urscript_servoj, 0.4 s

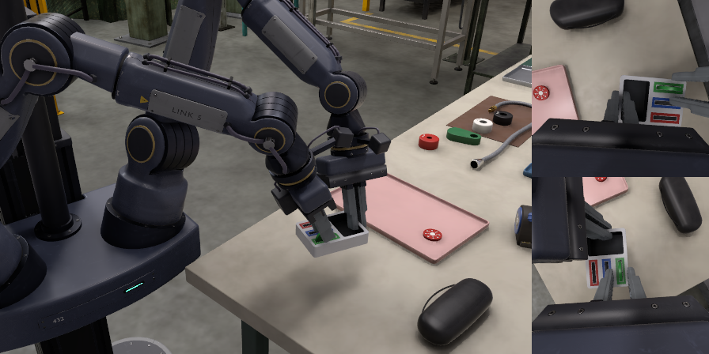R joints -63 60 -18 65 16 51 149, 405 306 120, 10 39 -91, 97 -25 0, 22. L joints 17 4 -12 112 -3 40 134, 403 391 97, 33 -9 -94, -26 -97 0, 5. Torso joints 440. Camera 926 -205 638, -69 52 -50, 61 80 0
servoj([-1.1043, 1.0520, -0.3124, 1.1295, 0.2844, 0.8931, 2.5985]) # right
rq_move(204) # right
servoj([0.3006, 0.0756, -0.2157, 1.9546, -0.0470, 0.6897, 2.3337]) # left
rq_move(243) # left
set_torso([0.440])

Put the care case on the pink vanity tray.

servoj([-1.1243, 0.8974, -0.3344, 1.2420, 0.2654, 0.9376, 2.5849]) # right
servoj([0.3519, 0.0947, -0.2400, 1.9088, 0.0117, 0.7156, 2.2231]) # left
rq_move(255) # left
